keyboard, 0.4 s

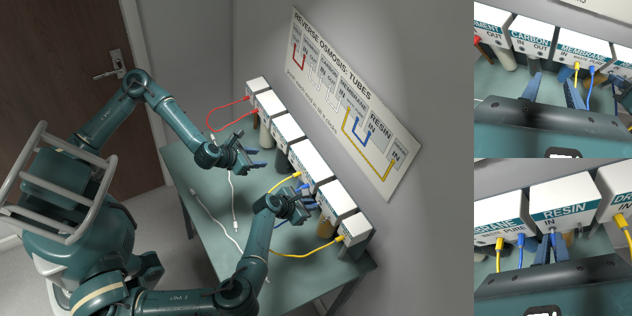R 234 1127 622, 71 60 37, 45 1 -89, 12. L 74 1077 763, 73 57 37, 45 0 -89, 45. Base. Camera 1339, 0 82 58, 100 0 0

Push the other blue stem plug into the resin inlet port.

R> d12 w6 x12
